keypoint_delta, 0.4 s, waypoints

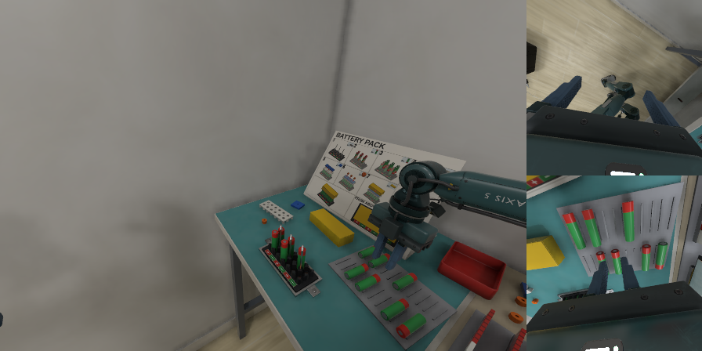R 282 372 342, -13 99 -4, 46 2 -89, 24. L -428 305 129, 0 100 0, 69 0 72, 110. Base. Head 14 25. Camera 446, 0 42 91, 100 0 0

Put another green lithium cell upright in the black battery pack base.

R499552500508502500503500498 L500500500 B500500500
